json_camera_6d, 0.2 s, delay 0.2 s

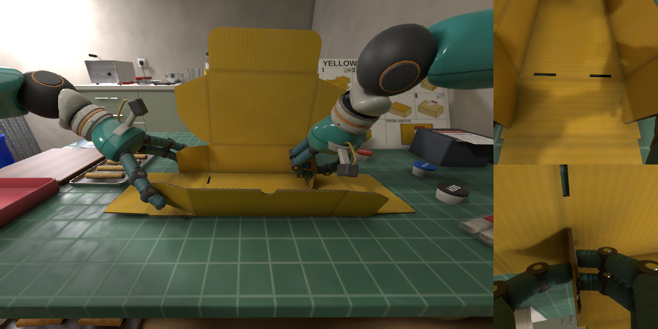R 135 17 405, -14 57 81, -99 -11 -9, 0, tips 0 -10 127, 12 5 131, -12 5 129. L -132 22 361, 78 57 26, -1 43 -90, 126, tips 0 83 141, 12 -90 136, -12 -82 141. Base. Head 0 26. Camera 219, 0 -90 -43
{"right": {"position": [0.135, 0.017, 0.405], "rotation": [-0.035, 0.816, -0.577, -0.990, -0.107, -0.091], "gripper": 0.000, "thumb": [0.000, -0.010, 0.127], "index": [0.012, 0.005, 0.131], "middle": [-0.012, 0.005, 0.129]}, "left": {"position": [-0.132, 0.022, 0.361], "rotation": [0.622, -0.705, -0.339, -0.010, 0.426, -0.905], "gripper": 0.126, "thumb": [0.000, 0.083, 0.141], "index": [0.012, -0.090, 0.136], "middle": [-0.012, -0.082, 0.141]}, "base": [0.000, 0.000, 0.000], "head": [0.000, 0.449]}

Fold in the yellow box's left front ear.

{"right": {"position": [0.135, 0.030, 0.410], "rotation": [-0.036, 0.805, -0.592, -0.990, -0.110, -0.089], "gripper": 0.000, "thumb": [0.000, 0.007, 0.116], "index": [0.012, -0.010, 0.121], "middle": [-0.012, -0.010, 0.121]}, "left": {"position": [-0.124, 0.020, 0.362], "rotation": [0.623, -0.706, -0.336, -0.007, 0.425, -0.905], "gripper": 0.126, "thumb": [0.000, 0.080, 0.141], "index": [0.012, -0.088, 0.137], "middle": [-0.012, -0.079, 0.143]}, "base": [0.000, 0.000, 0.000], "head": [0.002, 0.448]}
